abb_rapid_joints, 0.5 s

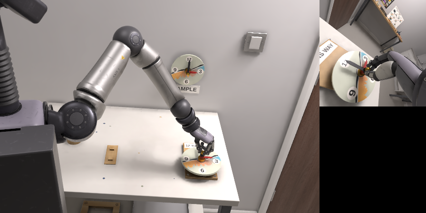R joints 136 30 -61 111 -63 -8 124, 166 -593 87, 0 -2 -100, -50 -86 2, 6, tips 13 29 105, 20 48 106, 6 47 105, -9 36 48. Torso joints 786. Base. Camera -627 -185 830, 81 -23 -54, -24 -97 6
MoveAbsJ [136.0,30.0,-61.4,110.7,-63.2,-7.8,124.2], vmax, fine, tool0;
g_MoveTo 5.9;
Set_thumb [12.9,28.9,104.6];
Set_index [20.3,48.1,105.8];
Set_middle [5.6,46.6,105.0];
Set_ring [-8.6,35.7,48.3];
Set_torso [785.5];
Set_base [0.0,0.0,0.0];

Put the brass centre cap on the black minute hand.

g_MoveTo 14.4;
Set_thumb [12.5,24.1,104.9];
Set_index [20.7,52.7,106.1];
Set_middle [5.6,51.7,105.2];
Set_ring [-8.6,35.3,48.7];
